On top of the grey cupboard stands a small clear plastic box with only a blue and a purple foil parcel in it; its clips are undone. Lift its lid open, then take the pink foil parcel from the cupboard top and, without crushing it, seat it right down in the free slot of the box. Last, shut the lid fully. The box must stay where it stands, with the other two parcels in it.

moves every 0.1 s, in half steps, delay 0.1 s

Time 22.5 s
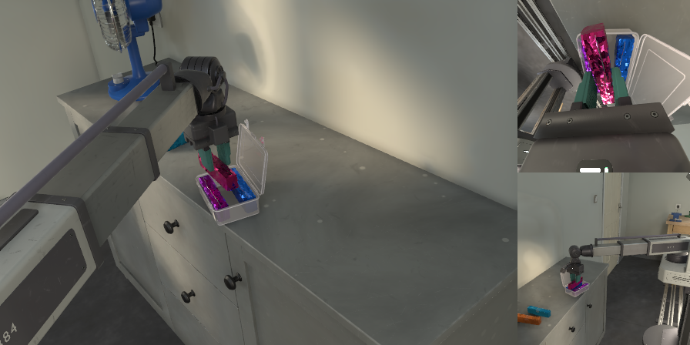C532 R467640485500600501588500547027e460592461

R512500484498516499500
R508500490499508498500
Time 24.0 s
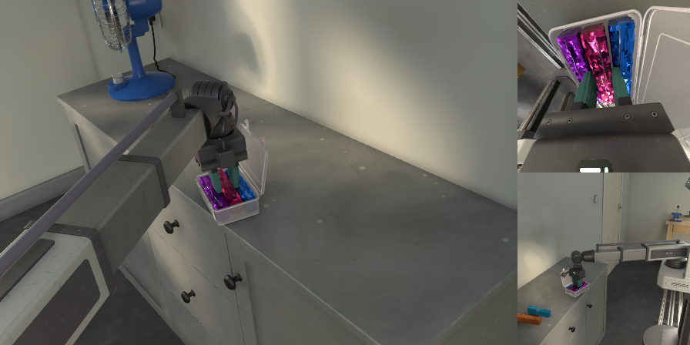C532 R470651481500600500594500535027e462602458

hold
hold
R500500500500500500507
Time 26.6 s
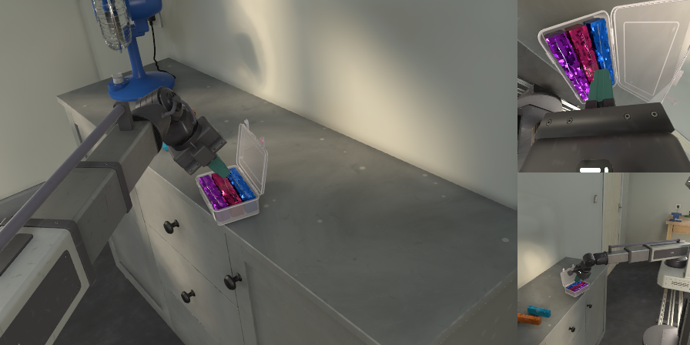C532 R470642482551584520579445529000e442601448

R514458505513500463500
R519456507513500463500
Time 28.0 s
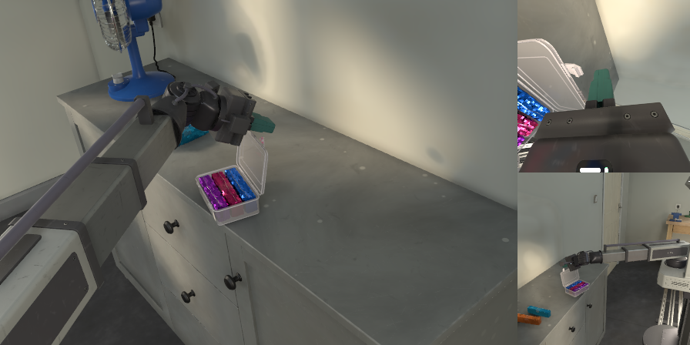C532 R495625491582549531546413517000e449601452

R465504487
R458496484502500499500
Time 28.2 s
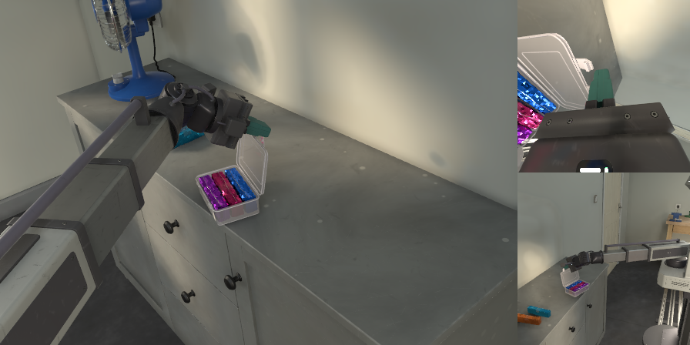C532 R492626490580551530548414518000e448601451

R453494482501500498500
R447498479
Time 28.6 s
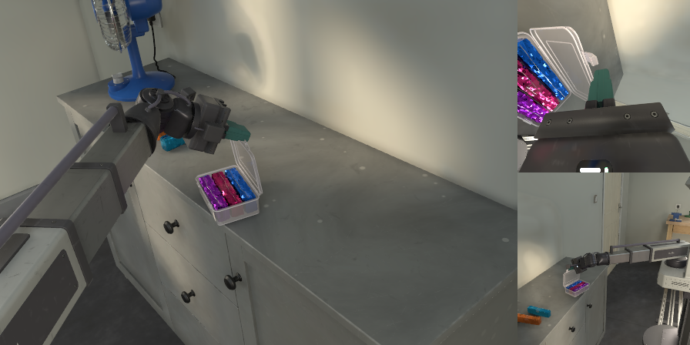C532 R482625486581550530547413518000e439601447

R431526475495500518500
R438536478490500525500
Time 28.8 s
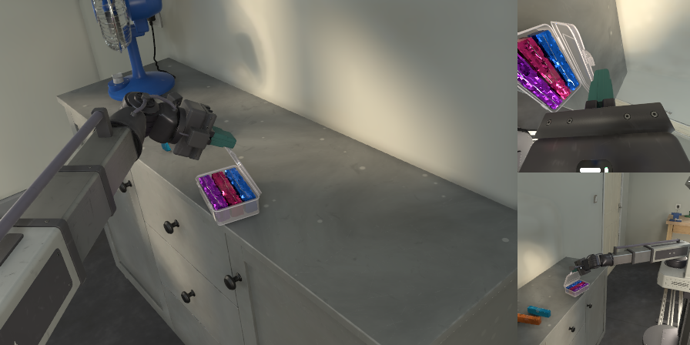C532 R474627483579554530551416519000e434601444

R449544481488500530500
R461548486487500535500
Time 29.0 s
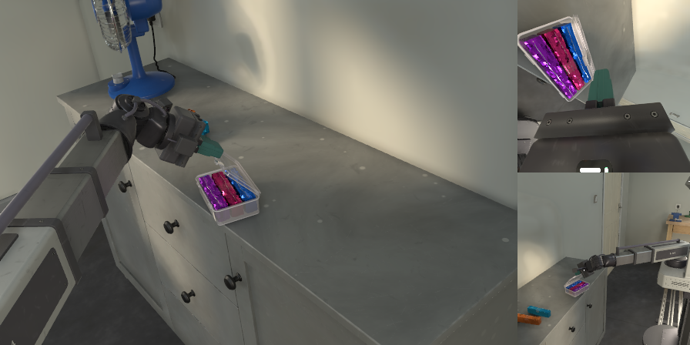C532 R468631481573562528558422522000e430601443

R473546491487500537500
R484544496485500537500
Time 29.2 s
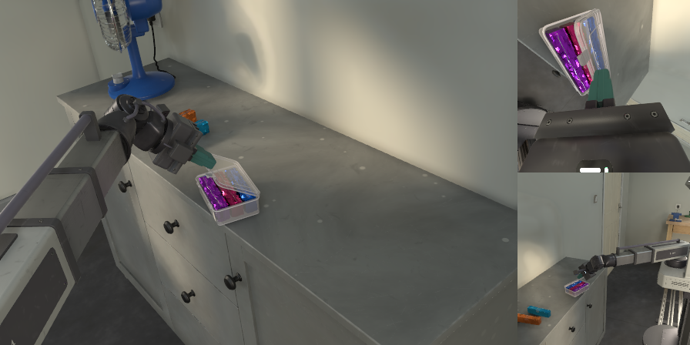C532 R464636479565572525568431525000e429601442

R491540496485500537500
R495536497487500537500
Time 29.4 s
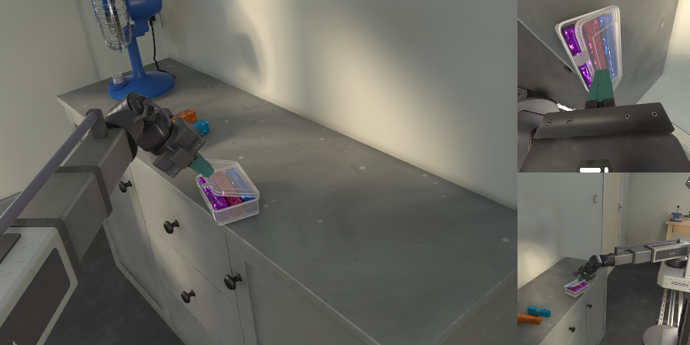C532 R463640479555581520576442528000e432601444

R498532499487500537500
R500526500485500537500
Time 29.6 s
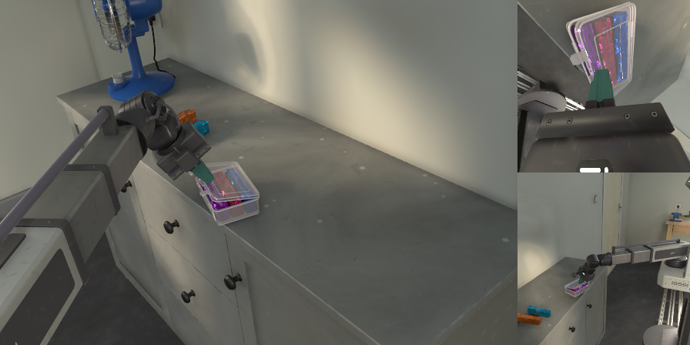C532 R462645479540590516585457531000e438601446

R501522502485500537500
R500518500488500532500
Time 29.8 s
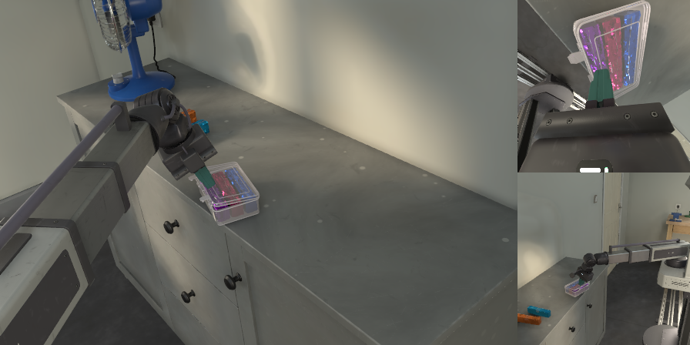C532 R462647479528596510590471533000e443600449

R500514500491500527500
R500508500492500523500
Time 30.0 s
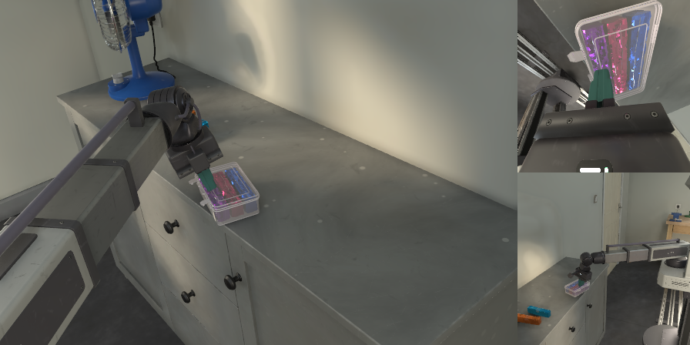C532 R462648479520598508592479534000e446601450

R500504500493500519500
R500502500495500514500
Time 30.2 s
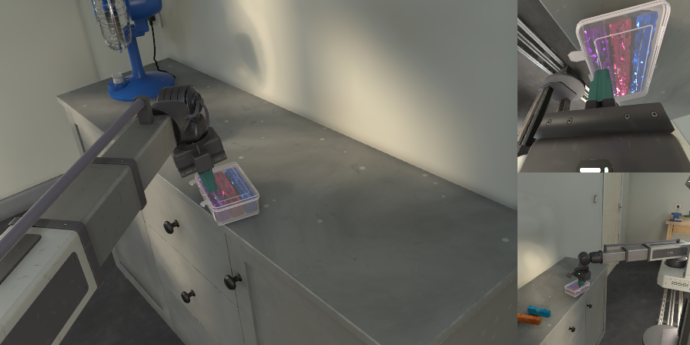C532 R462649479512599505593487535000e449601452

R500500500496500509500
R500500500
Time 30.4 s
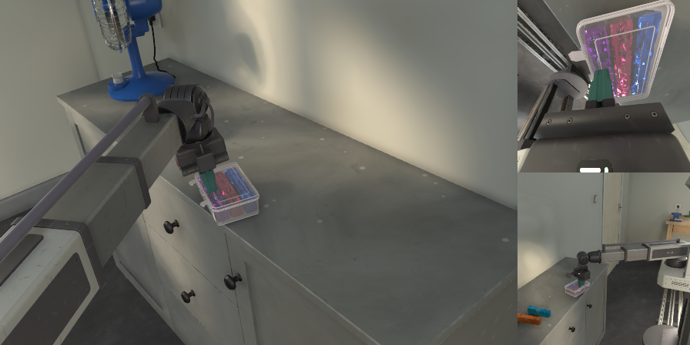C532 R462649479507600503593492535000e452601453

hold
hold
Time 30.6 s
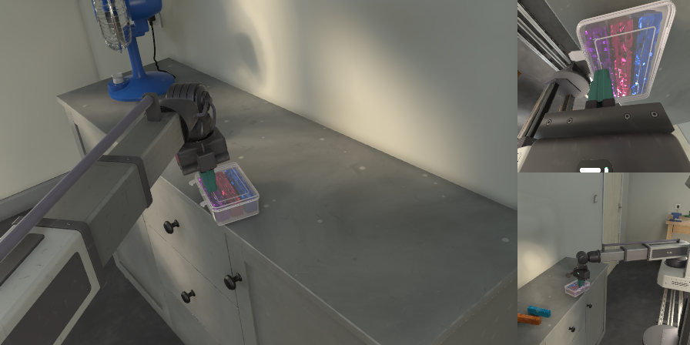C532 R462649479506600503594493535000e452600453

R500496500
R500484500e498484501
R500466500e498468501
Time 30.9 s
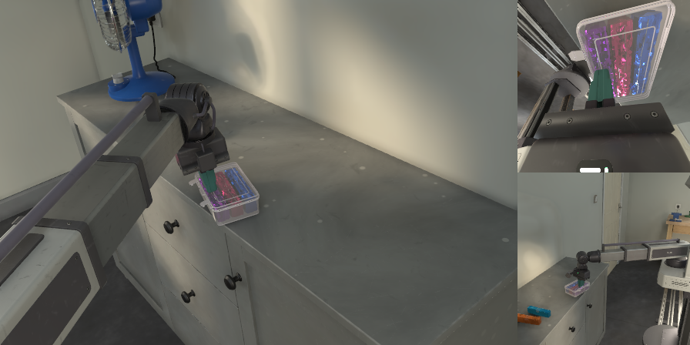C532 R462648479506600503593493535000e452599453

R500452500e498456501
R500442500e498454499
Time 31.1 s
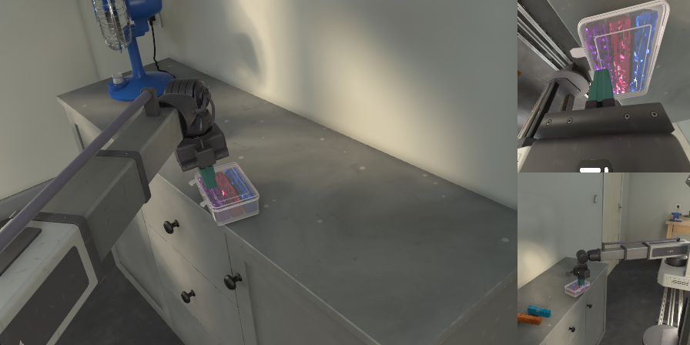C532 R462646479506600503593493535000e452597453

R500442500e498454499
R500442500e498456499
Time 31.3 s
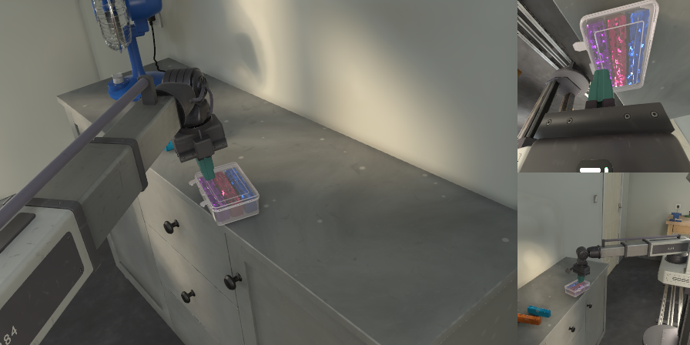C532 R462640479507600503593493535000e452592453

R500448500e500456500
R500460500e500460500
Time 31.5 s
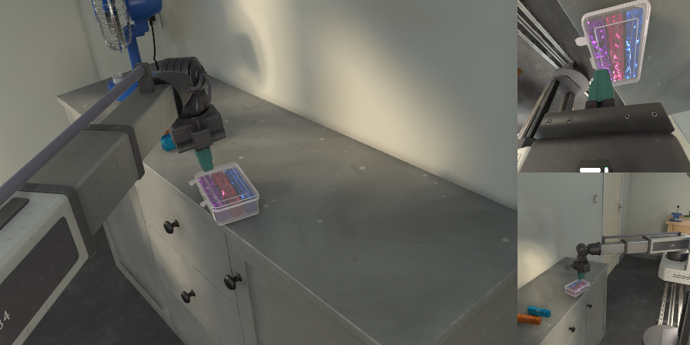C532 R462636479507600503593493535000e452587453

hold
hold
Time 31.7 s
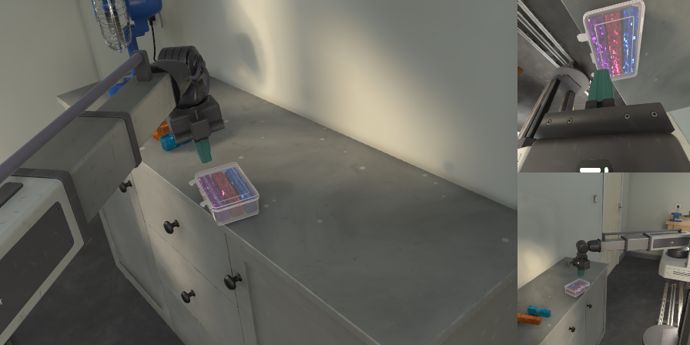C532 R462630479506600503593493535000e452582453

hold
hold
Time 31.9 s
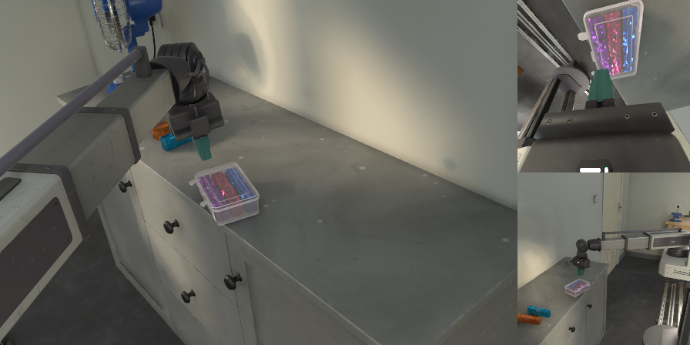C532 R462630479506600503593493535000e452582453

hold
R498500492500500500540
R496500485500500500540
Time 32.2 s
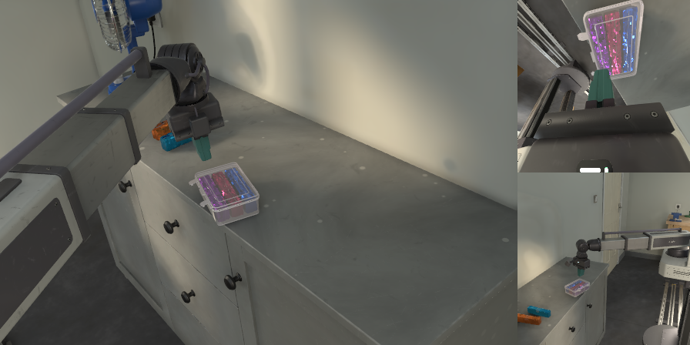C532 R462631479506600503593493535000e452582453

R494500477500500500540
R490500472500500500540
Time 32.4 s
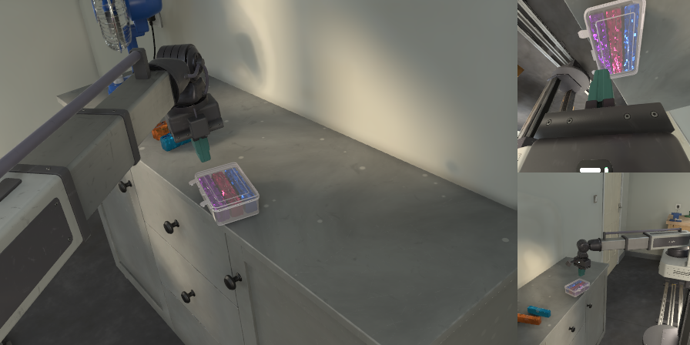C532 R462630476506600503593493535000e452582450

R489500466500500500540
R488500464500500500540
